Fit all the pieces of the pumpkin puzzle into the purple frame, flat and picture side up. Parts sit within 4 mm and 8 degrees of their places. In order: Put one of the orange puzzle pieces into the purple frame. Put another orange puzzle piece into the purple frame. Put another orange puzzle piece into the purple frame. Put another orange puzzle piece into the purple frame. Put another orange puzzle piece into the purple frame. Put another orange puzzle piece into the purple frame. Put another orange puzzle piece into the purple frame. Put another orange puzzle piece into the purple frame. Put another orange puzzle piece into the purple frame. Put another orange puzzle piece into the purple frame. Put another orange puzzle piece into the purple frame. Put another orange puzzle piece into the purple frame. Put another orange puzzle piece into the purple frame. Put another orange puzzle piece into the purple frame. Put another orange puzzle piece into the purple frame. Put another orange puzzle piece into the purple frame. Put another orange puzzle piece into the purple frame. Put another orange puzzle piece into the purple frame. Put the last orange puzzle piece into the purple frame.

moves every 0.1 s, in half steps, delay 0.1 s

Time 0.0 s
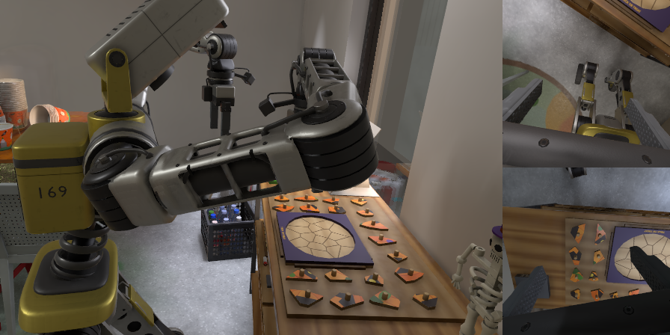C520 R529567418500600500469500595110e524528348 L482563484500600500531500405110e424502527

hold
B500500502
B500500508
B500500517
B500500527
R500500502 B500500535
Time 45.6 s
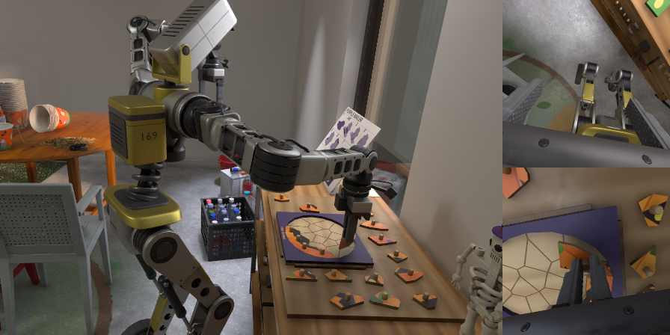C520 R570622456500600500507500400011e515558411 L465563593500600500561500421110e396502615

R500528502
R500530500
R500522500
R500516500
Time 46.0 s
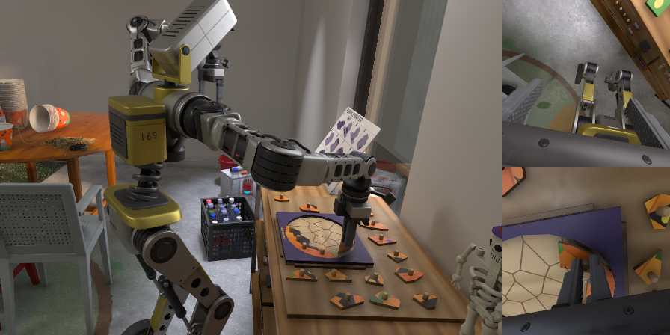C520 R570626456500600500508500400011e515557411 L465563593500600500561500421110e396502615

R500512500
R502510498
R503510496
R502506498
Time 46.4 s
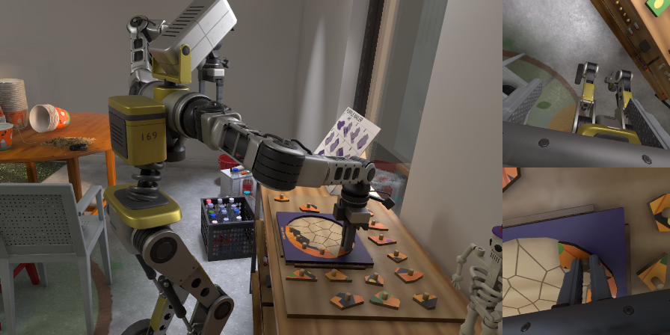C520 R570629456500600500508500400011e516557411 L465563593500600500561500421110e396502615

hold
hold
R500502500500500500510
R500502500500500500507
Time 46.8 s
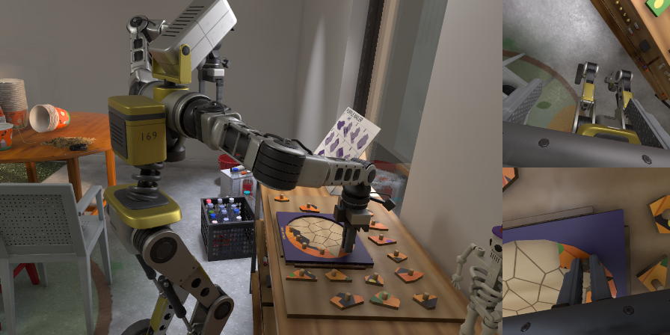C520 R570630456500600500508500400011e516557412 L465563593500600500561500421110e396502615

hold
hold
R500486500
R500460500
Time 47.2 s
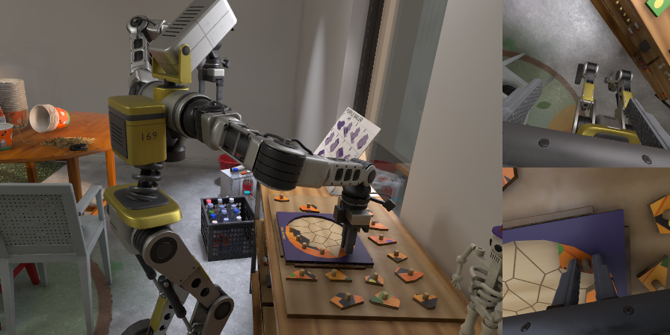C520 R570630456500600500508500400018e516557412 L465563593500600500561500421110e396502615

R506454511500508500500
R517474533500522500500
R535494564500542500500
R551500594500562500500
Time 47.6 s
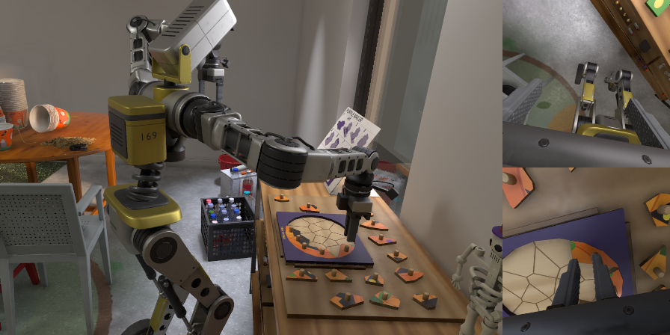C520 R573623460500600500497500400018e518557412 L465563593500600500561500421110e396502615

R560500614500574500500
R564500618500578500500
R564500618500580500500e582486603 Le498500500
R562500618500580498500e573484612
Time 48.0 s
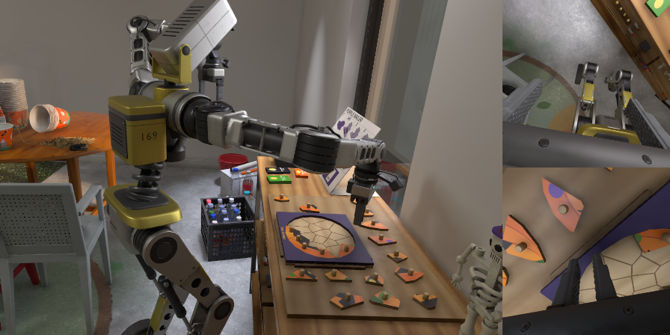C520 R586623484499600500446500416018e537555429 L465563593500600500561500421110e396502615

R564496618500580498500
R562498618500580498500
R554502605500570500500
R541508579502552500500
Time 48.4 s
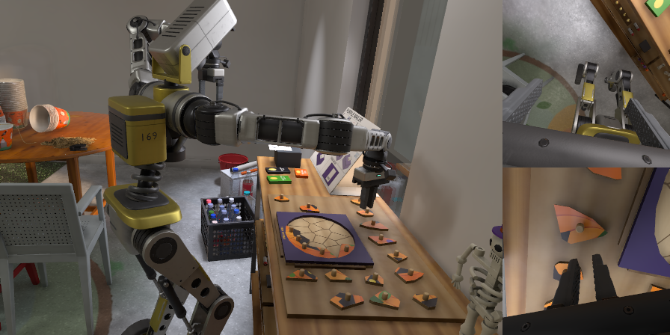C520 R599623509500600499408500460018e551553454 L465563593500600500561500421110e396502615

R526508546502532498500
R512506518
hold
hold
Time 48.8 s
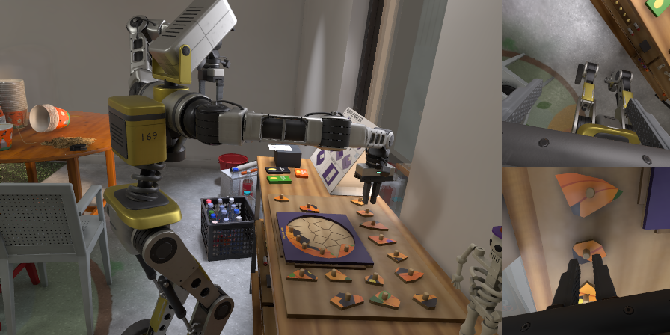C520 R604624518500600500402500479018e553554468 L465563593500600500561500420110e396502615

hold
R500516500500500500512
R500532500
R498534500
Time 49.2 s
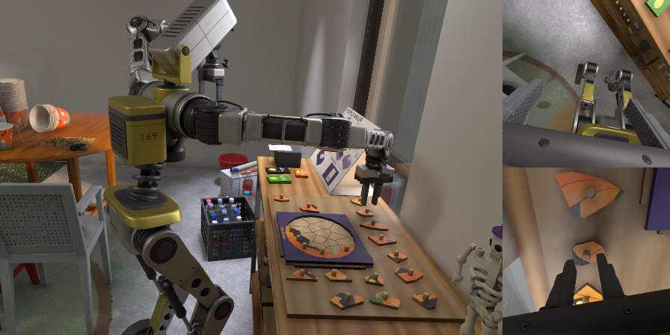C520 R604626518500600500402500479030e553555468 L465563593500600500561500421110e396502615

R500526500
R500516500
R500510500
hold
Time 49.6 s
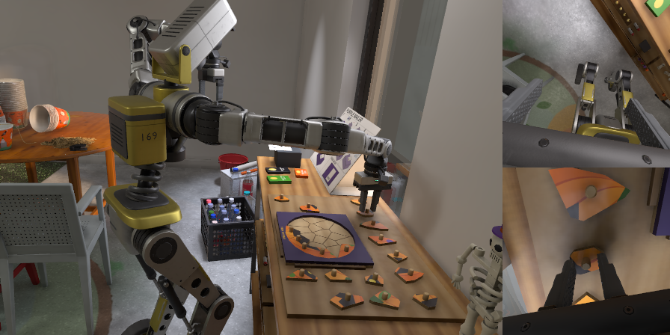C520 R604631518500600500402500479030e554558469 L465563593500600500561500421110e396502615

hold
hold
R500500500500500500470
hold
hold
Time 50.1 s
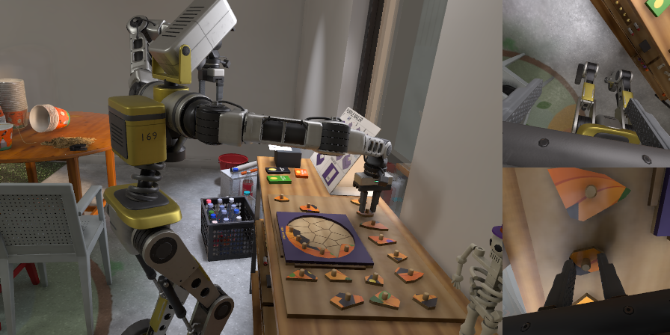C520 R604632518500600500402500479026e554558469 L465563593500600500561500421110e396502615

hold
R500486500
R500460500
R493446493500490500500
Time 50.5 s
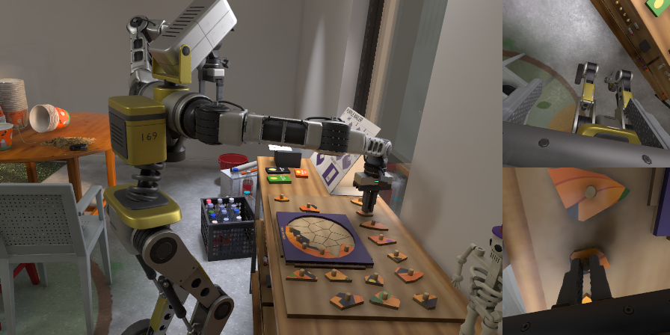C520 R604631518500600500402500479011e554557469 L465563593500600500561500421110e396502615

R481452479500472500500
R464470458500446500500
R446486442500420500500
R435496430498406500500
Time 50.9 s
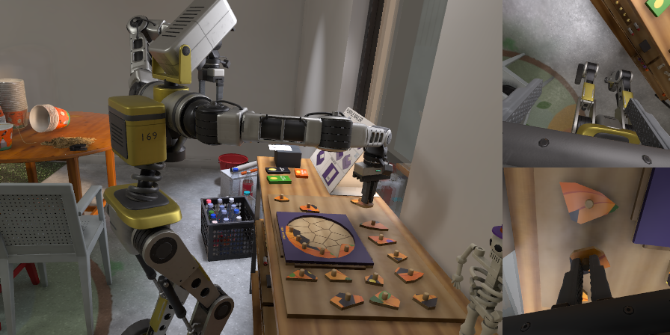C520 R601622515501600500406501465011e552553460 L465563593500600500561500421110e396502615

R432500428498402502500
R430502427500400502500
R430502427500398502500
R432500426500398502500
